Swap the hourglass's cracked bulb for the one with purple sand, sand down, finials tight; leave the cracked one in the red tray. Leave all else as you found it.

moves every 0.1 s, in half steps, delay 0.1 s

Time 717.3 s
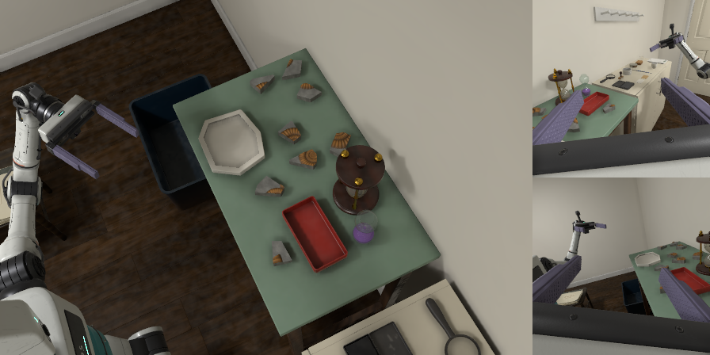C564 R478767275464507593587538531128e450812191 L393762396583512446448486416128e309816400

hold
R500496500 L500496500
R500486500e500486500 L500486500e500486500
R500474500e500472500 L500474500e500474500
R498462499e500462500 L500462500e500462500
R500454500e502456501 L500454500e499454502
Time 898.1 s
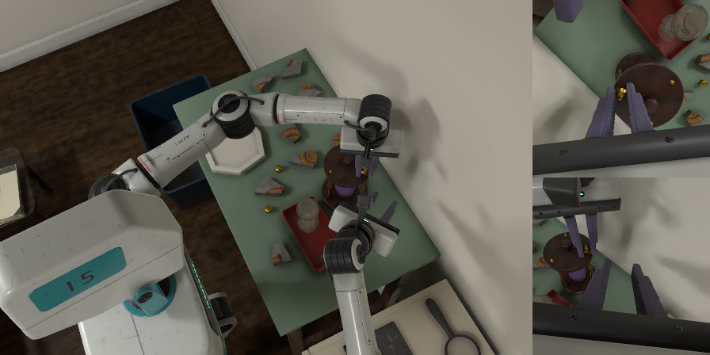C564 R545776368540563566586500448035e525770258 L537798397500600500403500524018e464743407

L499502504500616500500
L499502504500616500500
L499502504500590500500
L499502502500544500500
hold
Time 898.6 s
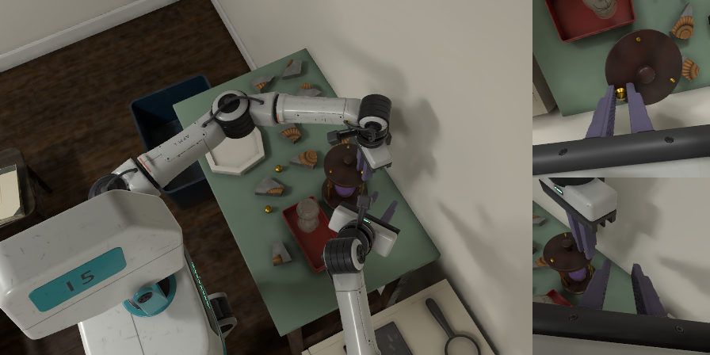C564 R545776368540563566586500448035e525770258 L537798397500600500471500596018e464743407

hold
L499502502500498500510
L499502502500498500509
hold
hold
hold
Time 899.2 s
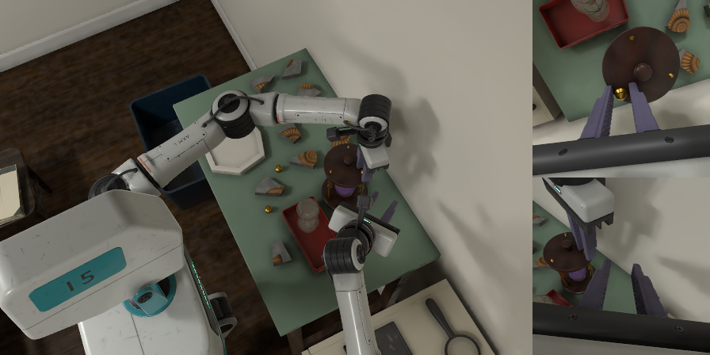C564 R545777368540563566586500448035e525770258 L537799397500600500475500597027e463743407

hold
L503498499500492500500
L502500501500452500500
L500500500500406500500
L500500500500386500500
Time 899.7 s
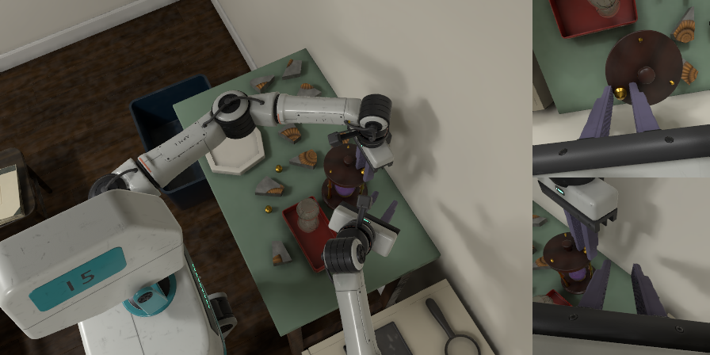C564 R545777368540563566586500448035e525770258 L537799397500600500451500587027e464743407

L500500500500384500500
L500500500500384500500
L500500500500384500500
L500498500500384500500
L500498500500384500500
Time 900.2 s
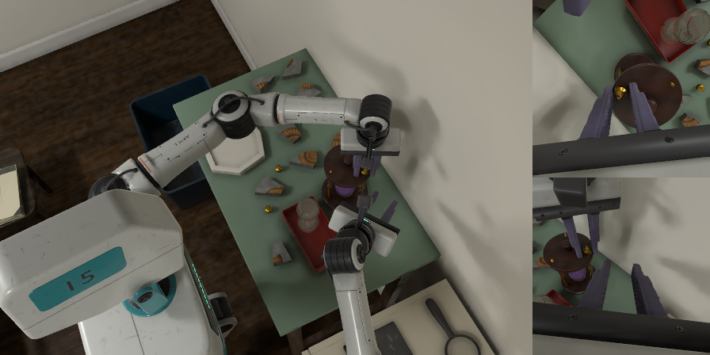C564 R545776368540563566586500448035e525770258 L537799397500600500400500495027e464743407

L500500500500382500500
L500500500500382500500
L500500500500384500500
L500500500500384500500
L500500500500384500500
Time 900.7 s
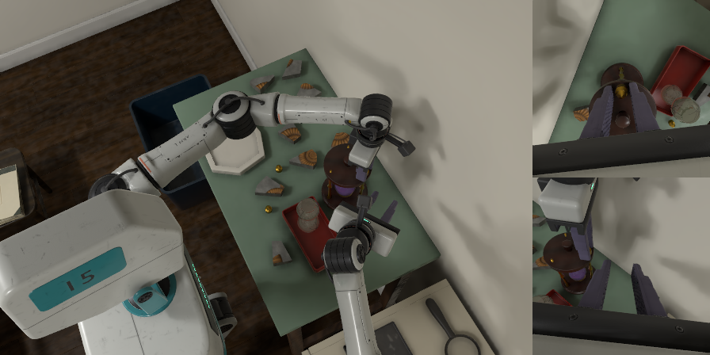C564 R545777368540563566586500448035e525770258 L537798397499600500461500408027e464743406

L500500500500384500500
L500500500500384500500
L500500500500384500500
L500500500500384500500
L500500500500382500500
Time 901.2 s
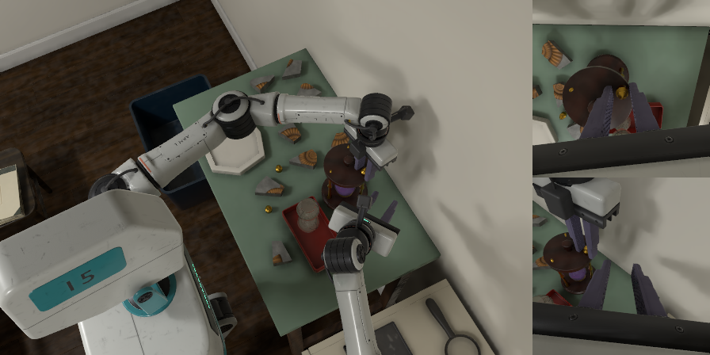C564 R545776368540563566586500448035e525770258 L537798397500600499566500425027e464743407

L500500500502382501500
L500500500502384501500
L500500500500384500500
L500500500500384500500
L500500500500384500500
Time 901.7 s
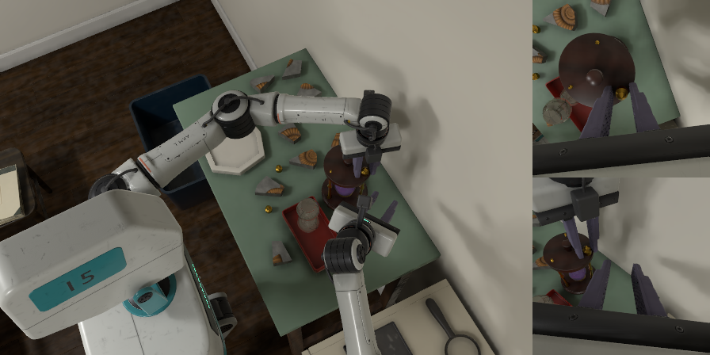C564 R545776368540563566586500448035e525770258 L537798397500600500593500537027e464743407

L500500500500392500500
L500500500500432500500
hold
hold
hold
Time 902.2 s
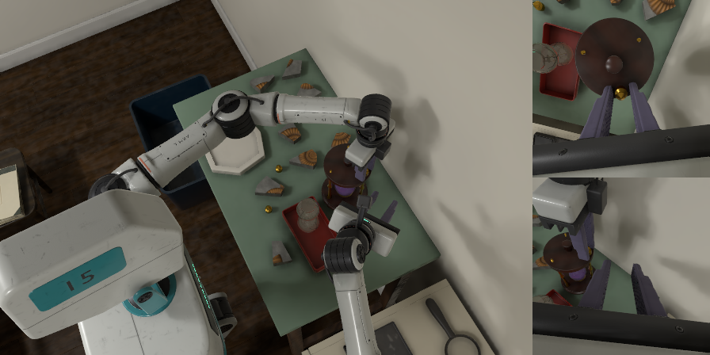C564 R545777368540563566586500448035e525770258 L537798397500600500562500578027e464743407

L500500500500500500473
hold
hold
hold
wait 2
L500500500500526500500
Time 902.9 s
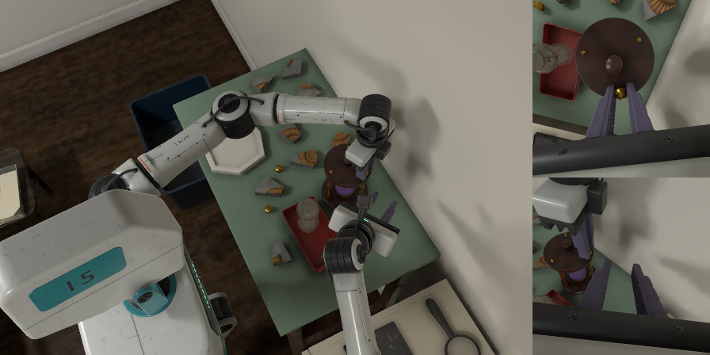C564 R545776368540563566586500448035e525770258 L537798397500600500562500578019e464743407

L500500500500574500500
L500500500500606500500
L498500499500616500500
L498500499500616500500
L498500499500616500500
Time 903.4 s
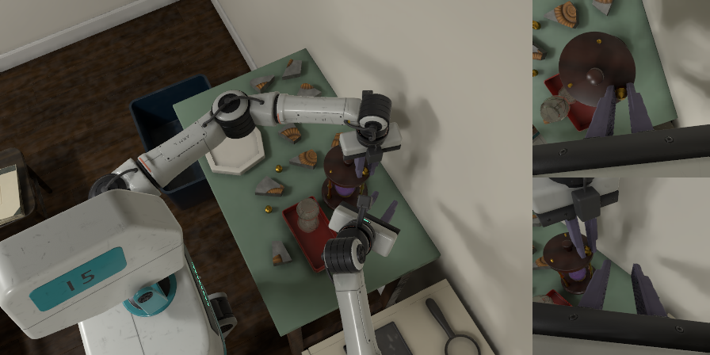C564 R545777368540563566586500448035e525770258 L537798397500600500600500508019e464743407

L497500501500616500500
L497500501500618500500
L497500501500618500500
L499500502502616501500
L499500502502616501500
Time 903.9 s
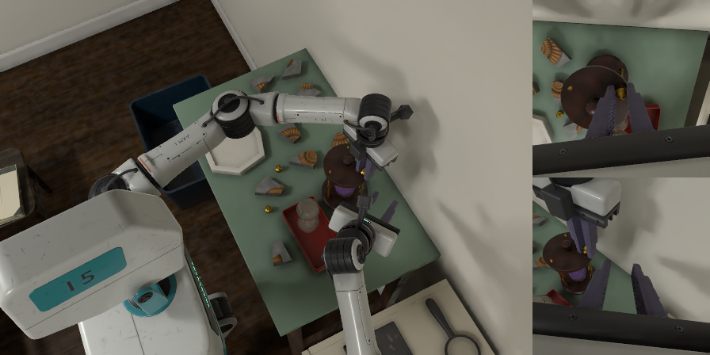C564 R545777368540563566586500448035e525770258 L538798397500600500541499409019e464743407

L497500503502616501500
L497500503500616500500
L497500503502616501500
L499502504502616501500
L499502504502616501500
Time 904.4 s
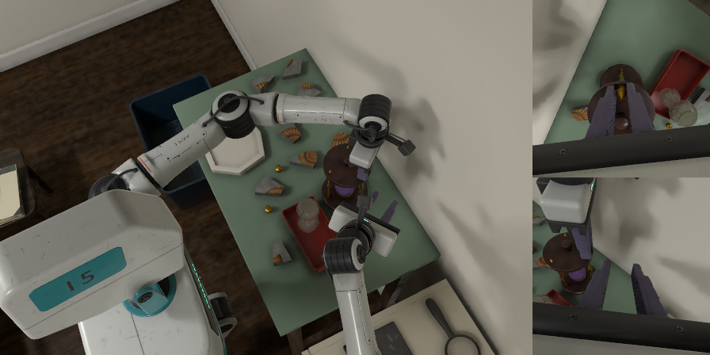C564 R545777368540563566586500448035e525770258 L537798397501600500445500416019e464743407

L497502503502616501500
L497502503502618501500
L499502504502616501500
L499502504502616501500
L499502504502616501500
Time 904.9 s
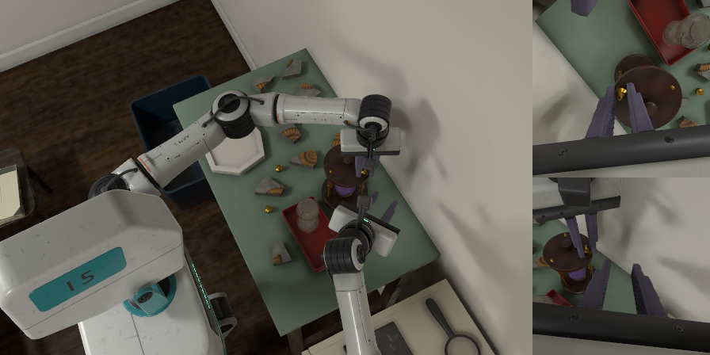C564 R545777368540563566586500448035e525770258 L537798397500600500401500512019e464743407

L499500504500616500500
L499500502500616500500
L499500502502616501500
L499500502502590501500
L499500502500544500500
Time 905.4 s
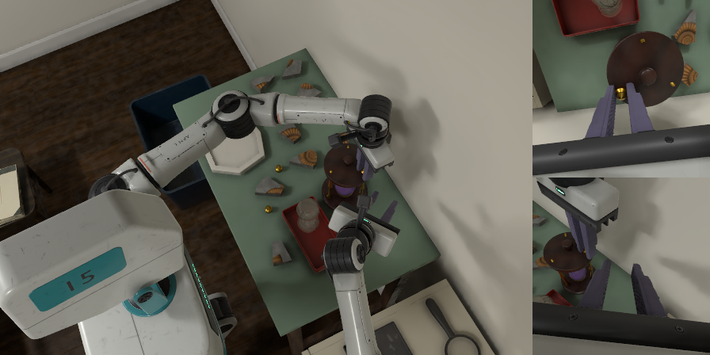C564 R545777368540563566586500448035e525770258 L537799397500600500465500594019e464743407

hold
hold
L499500502500500500510
L499500502500500500508
hold
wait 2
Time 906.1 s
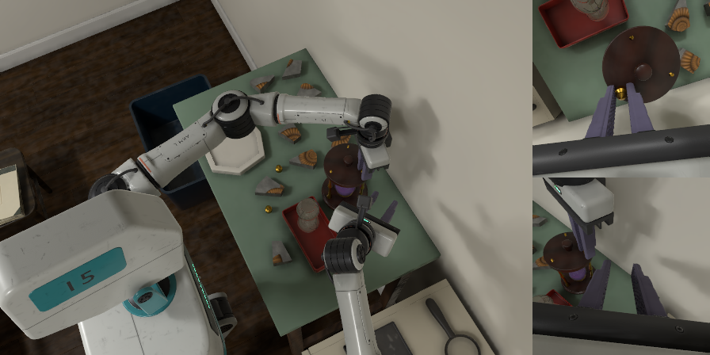C564 R545776368540563566586500448035e525770258 L537799397500600500476500597020e464743407

hold
L501500498500492500500
L501500498500450500500
L500500500500406500500
L500500500500386500500
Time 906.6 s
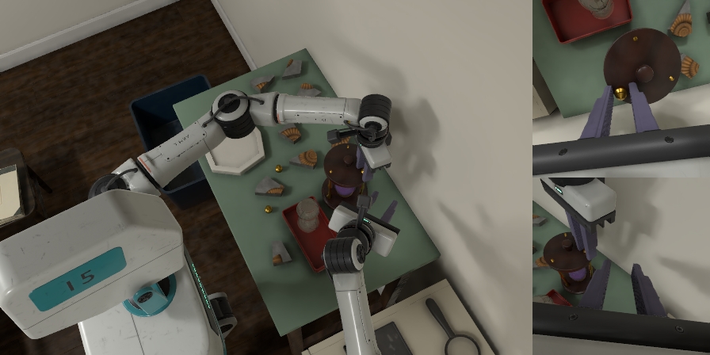C564 R545777368540563566586500448035e525770258 L537799397500600500460500592027e464743407

L500500500500384500500
L500500500500384500500
L500500500500384500500
L500500500500384500500
L500500500500382500500
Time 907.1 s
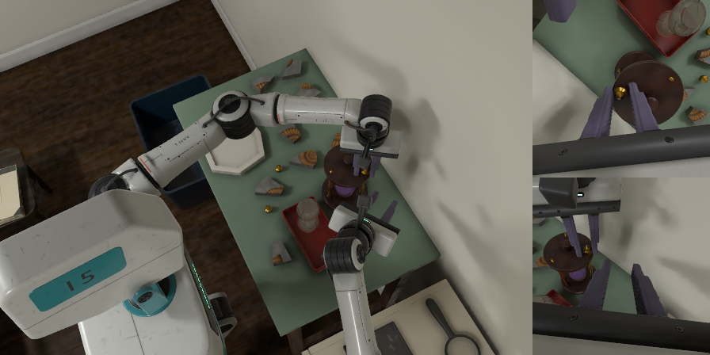C564 R545777368540563566586500448035e525770258 L537799397500600500400500506027e464743407

L500500500500382500500
L500500500500384500500
L498500499501384498500
L499500497501384498500
L500498500500384500500
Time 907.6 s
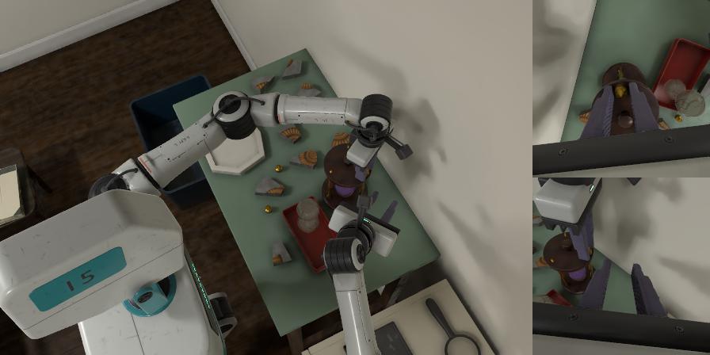C564 R545777368540563566586500448035e525770258 L537799397500600500451500413027e464743407

L502500501500384500500
L500500500500384500500
L500500500500384500500
L500500500500382500500
L500500500500382500500
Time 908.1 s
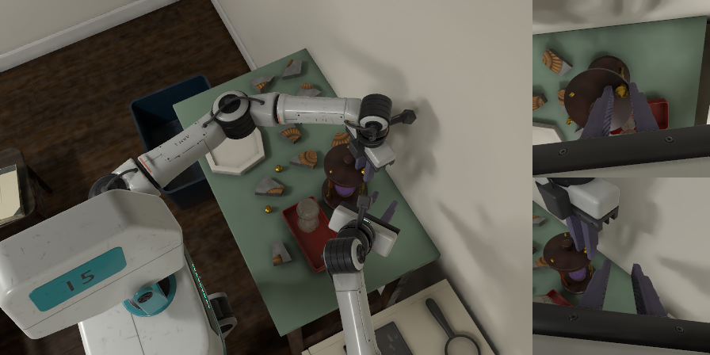C564 R545776368540563566586500448035e525770258 L537798397500600500557500418027e464743407

L500500500500384500500
L500500500500384500500
L500500500500384500500
L500498500500384500500
L500498500500384500500
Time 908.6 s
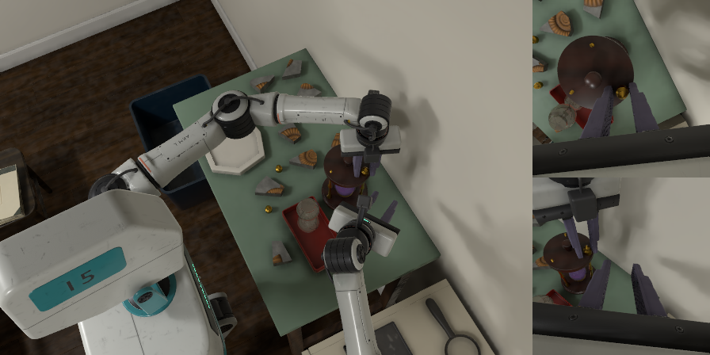C564 R545777368540563566586500448035e525770258 L537798397500600500599500515027e464743407

L500500500500392500500
L500500500500432500500
hold
hold
L500500500500500500500
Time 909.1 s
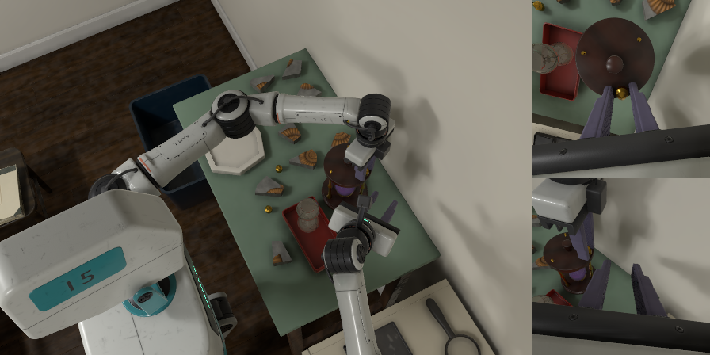C564 R545777368540563566586500448035e525770258 L537798397501600500562500578027e463743407

hold
hold
L500500500500500500473
hold
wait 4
L498500499500508500500
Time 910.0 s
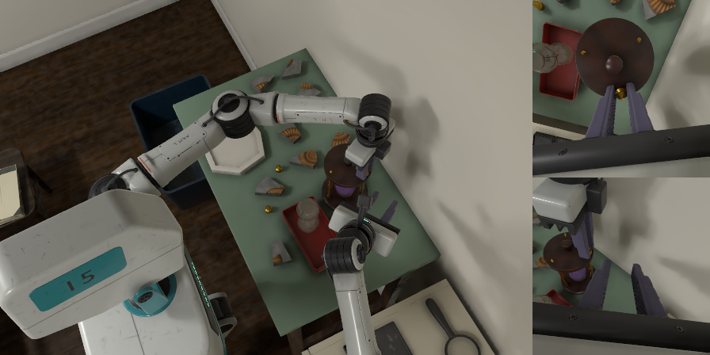C564 R545777368540563566586500448035e525770258 L537798397501600500562500578019e463743407

L498500499500550500500
L498500499500594500500
L500500500502614501500
L500500500502616501500
L497500501500616500500
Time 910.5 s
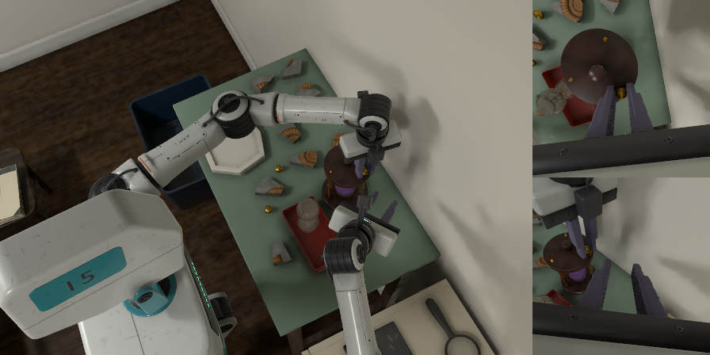C564 R545777368540563566586500448035e525770258 L537798397500600500598500519019e464743407

L497500501500616500500
L499502502500616500500
L499502502500618500500
L497502501500618500500
L497502503500616500500
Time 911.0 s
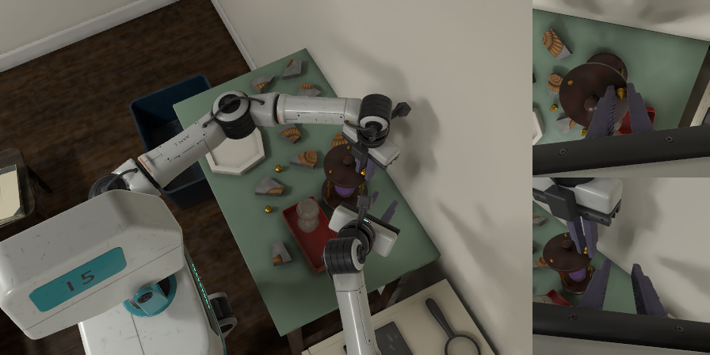C564 R545777368540563566586500448035e525770258 L538798397500600500560500420019e464743407

L497502503500616500500
L499502504502616501500
L499502504502616501500
L498502506502616501500
L496502505502616501500
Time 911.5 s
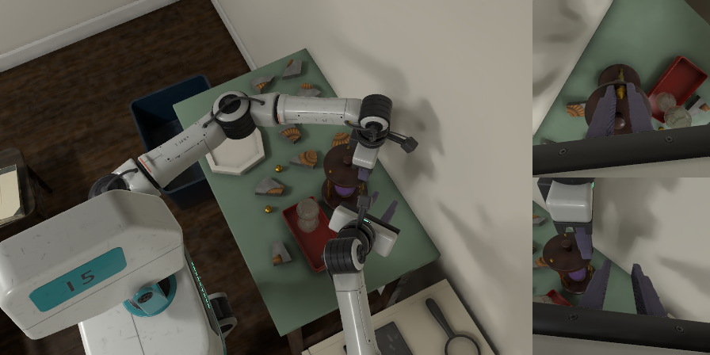C564 R545777368540563566586500448035e525770258 L538798397500600500455500411019e464743407

L498502506500616500500
L499502504502616501500
L499502504502616501500
L499502504500616500500
L499502504500616500500
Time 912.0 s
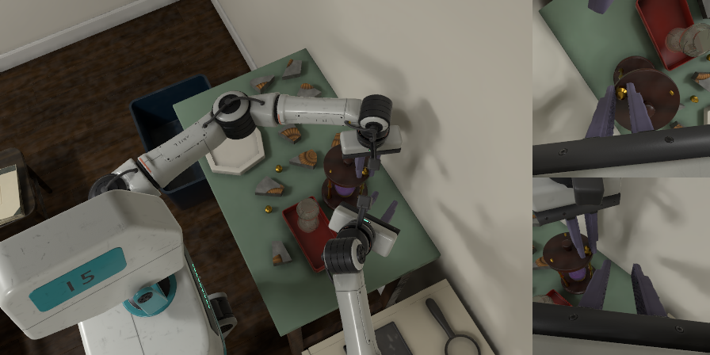C564 R545777368540563566586500448035e525770258 L537798397500600500400500502019e464743407

L499502504500616500500
L499502504500616500500
L499502504500616500500
L499502502500608500500
L499502502500566500500
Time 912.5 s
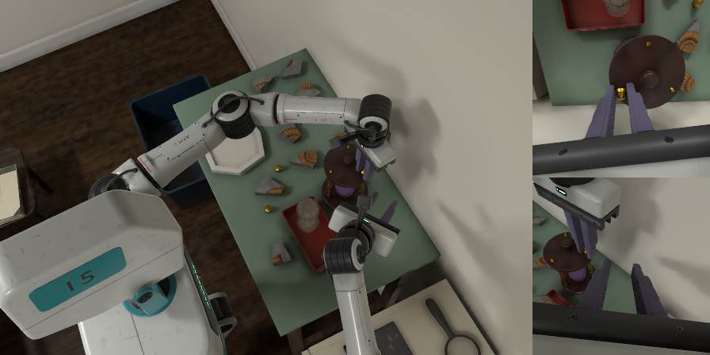C564 R545776368540563566586500448035e525770258 L537798397500600500457500590019e464743407

L499502502500524500500
L499502502500504500500
hold
L499502502500498500510
L499502502500498500508
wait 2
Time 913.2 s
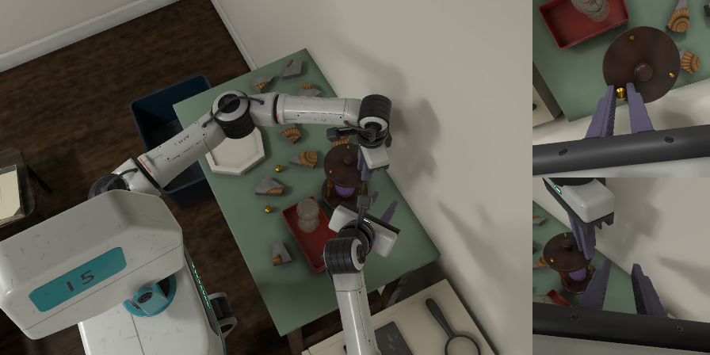C564 R545776368540563566586500448035e525770258 L537798397500600500475500597019e464743407

hold
hold
L501498498500492500500
L502498501500452500500
L502500501500410500500
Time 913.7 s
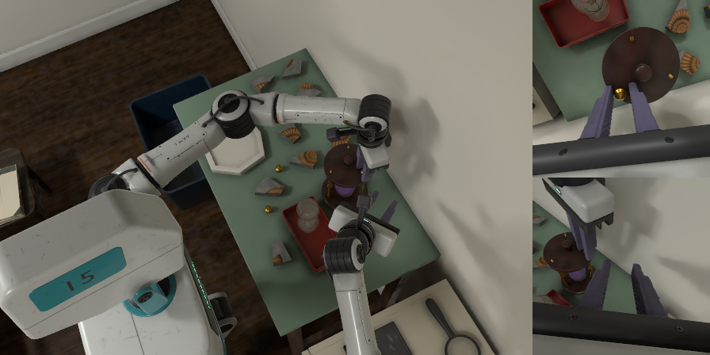C564 R545776368540563566586500448035e525770258 L537799397500600500472500596027e464743407

L500500500500390500500
L498500499500386500500
L500500500500386500500
L500500500500388500500
L500500500500388500500
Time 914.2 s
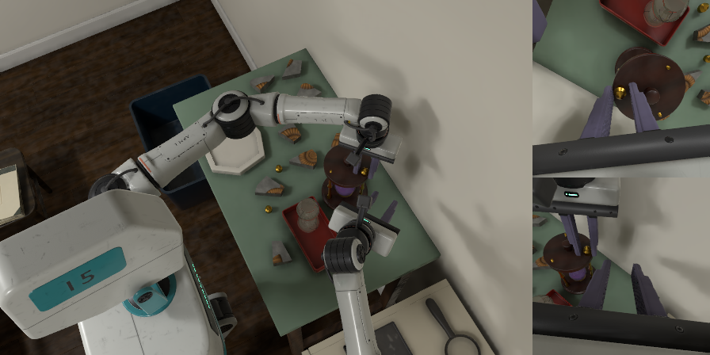C564 R545776368540563566586500448035e525770258 L537799397500600500405500530027e464743407

L500500500500386500500
L500500500500386500500
L500500500500386500500
L500500500501386498500
L500500500501388498500
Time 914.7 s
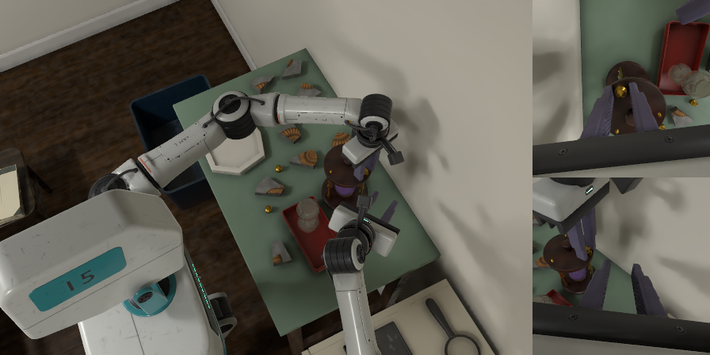C564 R545776368540563566586500448035e525770258 L537799397499600500429499429027e464743406

L500500500500388500500
L501500498500386500500
L501498498500386500500
L500498500500386500500
L500500500500386500500
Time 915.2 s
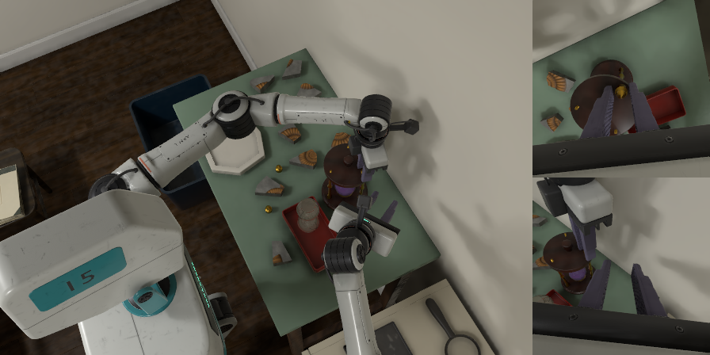C564 R545777368540563566586500448035e525770258 L537798397500600500529500404027e464743407

L500500500500388500500
L500500500500388500500
L500500500500386500500
L500500500500386500500
L500500500500394500500
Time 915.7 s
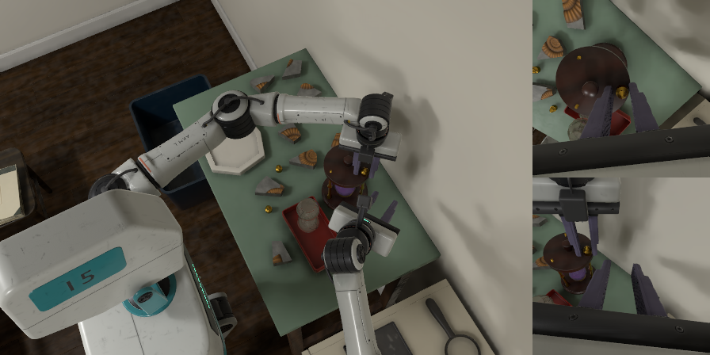C564 R545776368540563566586500448035e525770258 L537798397500600500598500481027e464743407

L500500500500434500500
hold
hold
hold
L500500500500500500473
hold
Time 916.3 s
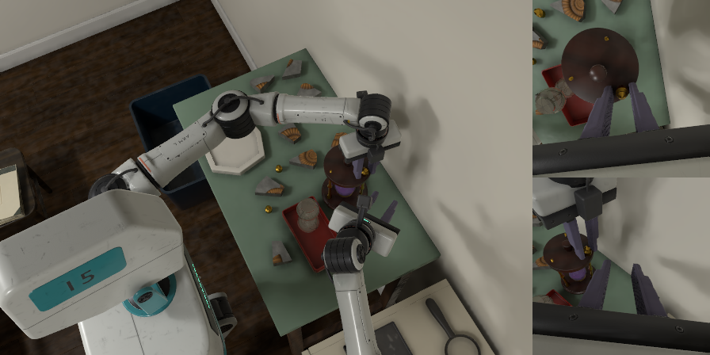C564 R545777368540563566586500448035e525770258 L537798397500600500595500532027e464743407

hold
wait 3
L497504501
L497510501
L497516501
hold
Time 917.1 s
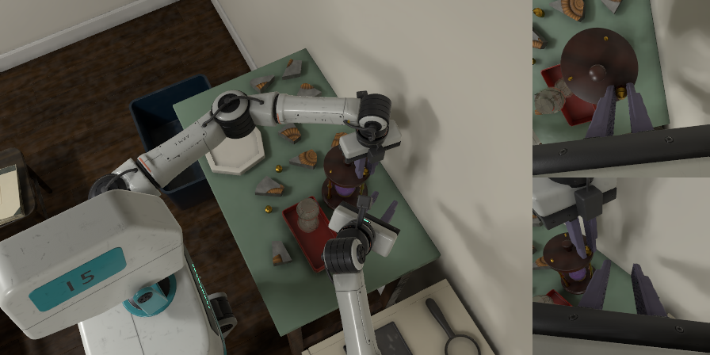C564 R545776368540563567586500448035e525770258 L538798397501600500595499532018e464743407

L497518501
hold
L497516501499520502500
L497516501499558502500
L497516501501584503500
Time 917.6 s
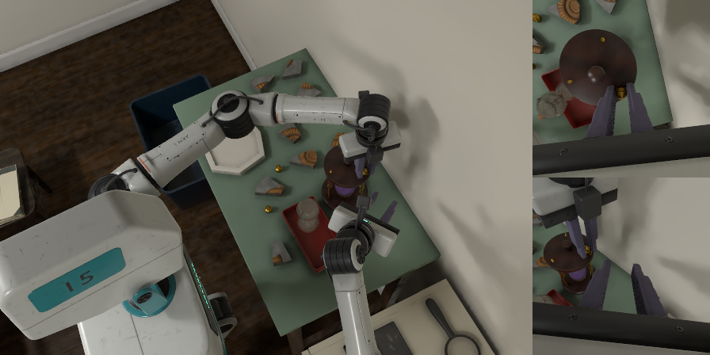C564 R544776368540563567586500448035e525770258 L538798397501600500598499520018e463743407

L497516501501590503500
L497516501501592503500
L497516501499592502500
L497516501499592502500
L497516501501592503500
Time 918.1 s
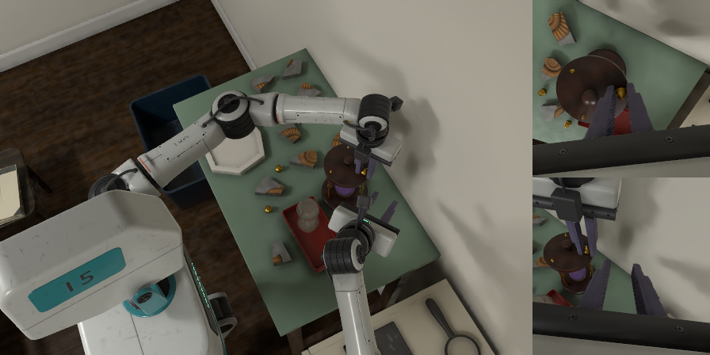C564 R544776368540563567586500448035e525770258 L538798397501600500579499439018e464743407

L497516501501592503500
L496516501499590502500
L496516501499590502500
L495516502501592503500
L495516502501592503500
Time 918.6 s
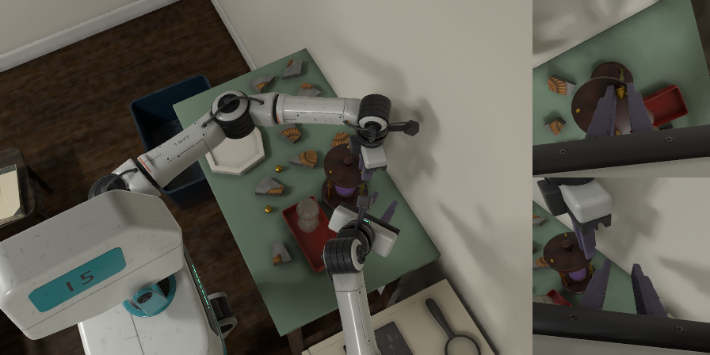C564 R545776368540563567586500448035e525770258 L538798397501600500497500400018e464743407

L497516503501592503500
L497518503501592503500
L497518503501592503500
L497518503501592503500
L497518503501592503500
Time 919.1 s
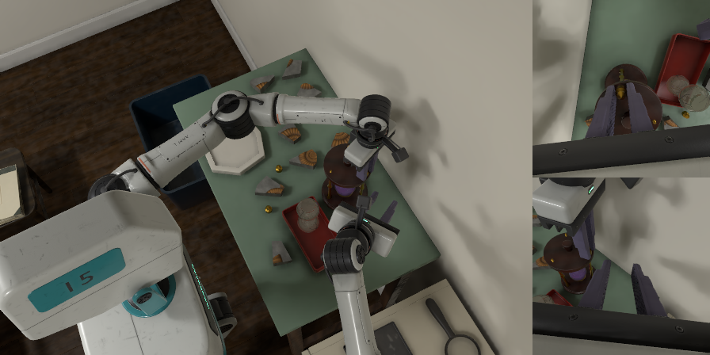C564 R544776368540563567586500448035e525770258 L538799397501600500427501432018e464743407

L497518503501590503500
L497518503501590503500
L497518503501592503500
L497518503501592503500
L499520504501592503500
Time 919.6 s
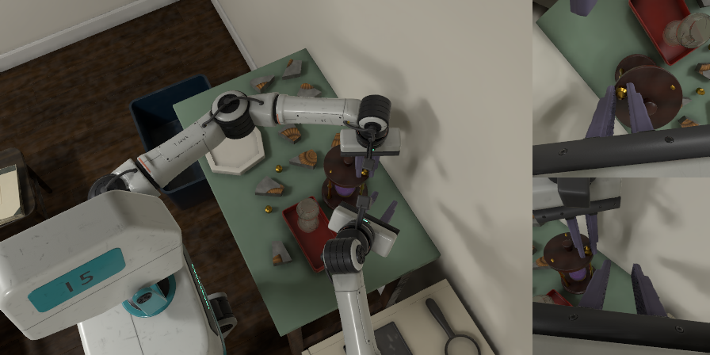C564 R544776368540563567586500448035e525770258 L538799397501600500401501511018e464743407

L499520504501592503500
L499520504501592503500
L499520504502594501500
L499520504500594500500
L499518504499588502500
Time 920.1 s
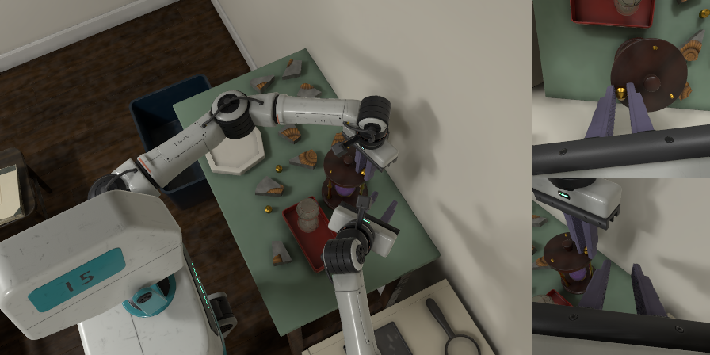C564 R544776368540563567586500448035e525770258 L537799397501600500444500583019e463743407

L499516504501558503500
L501516504502524501500
L501516504500508500500
hold
L502502501500500500500
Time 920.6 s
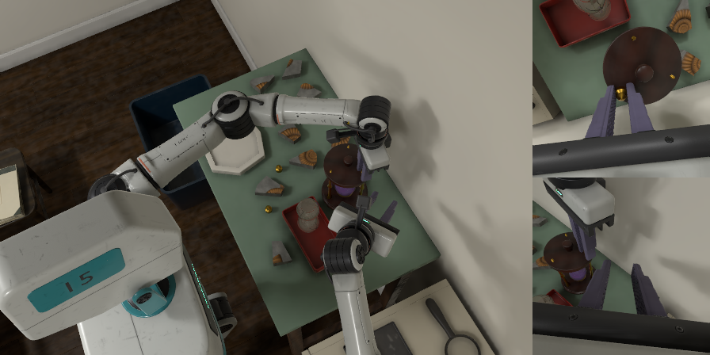C564 R544776368540563567586500448035e525770258 L537799397500600500473500596018e464743407

hold
hold
hold
L500500500
hold
hold
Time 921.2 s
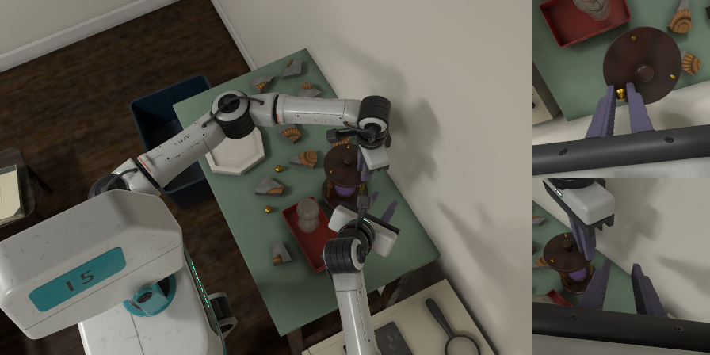C564 R545776368540563566586500448035e525770258 L537799397500600500473500596018e463743407

hold
hold
L500500500500500500513
hold
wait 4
L500490500500502500500
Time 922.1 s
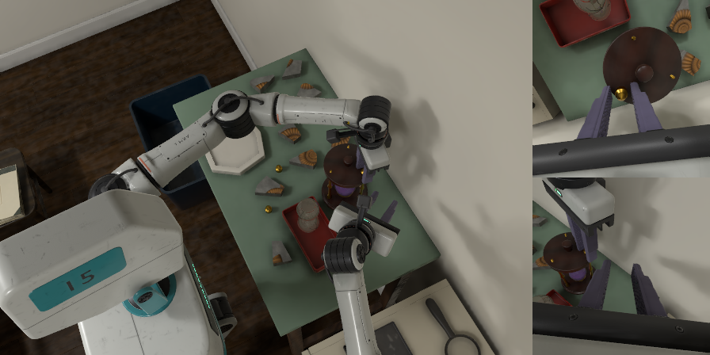C564 R545776368540563566586500448035e525770258 L537799397500600500473500596031e463743407

L499470502500504500500
L489458507500490500500
L471456515500468500500
L448466526500442500500
L427480538500416500500
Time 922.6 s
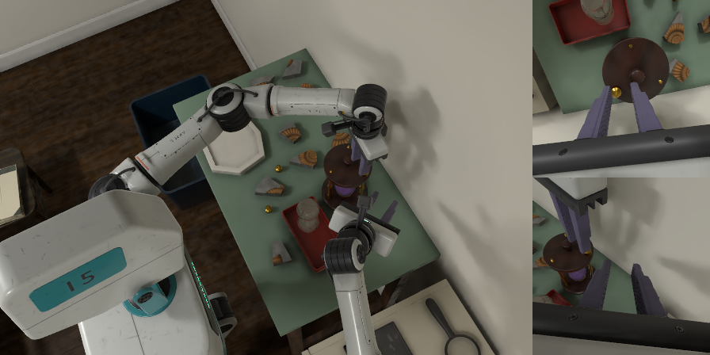C564 R545776368540563567586500448035e525770258 L533790399501600500458500591031e461739409

L414490544499404502500
L410494542497400501500
L414502539497398501500
L418514539499398502500
L427532533499400502500
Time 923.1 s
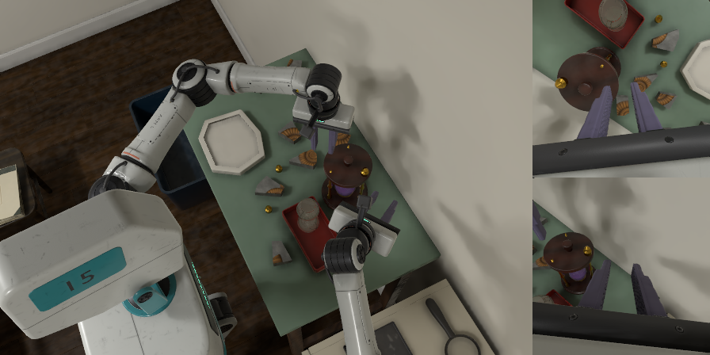C564 R545776368540563567586500449035e525770258 L508789412501600501401501512031e437741430

L437552526499400502500
L448570522497398501500
L455582518497398501500
L460586517499400502500e452526515
L460588517500400500500
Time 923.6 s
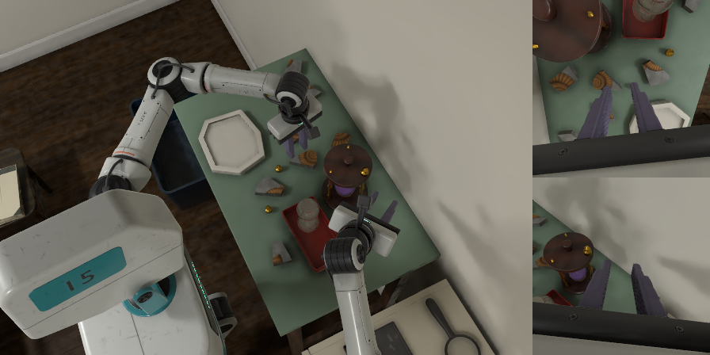C564 R545777368540563567586500448035e525770258 L495806418500600500427500432031e424748436

L459588515500400500500
L459588515500400500500
L463578514500408500500
L470564513500424500500
L480542508500450500500
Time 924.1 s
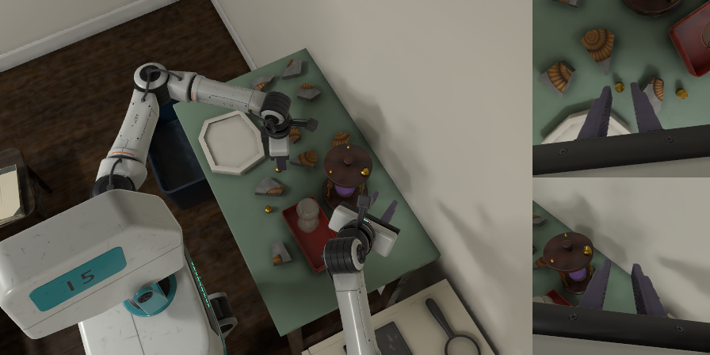C564 R545776368540563567586500448035e525770258 L484829422500600500509500400031e412756439

L492518506500478500500
hold
hold
hold
L501518498
L501536498
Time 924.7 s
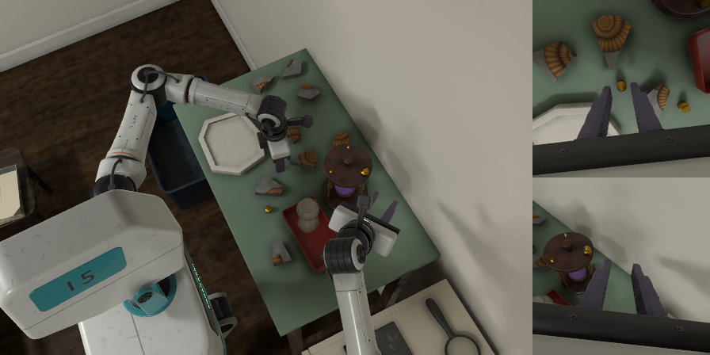C564 R545776368540563566586500448035e525770258 L482833423500600500525500403031e410757439

L500542500
L500536500
L500520500
hold
hold
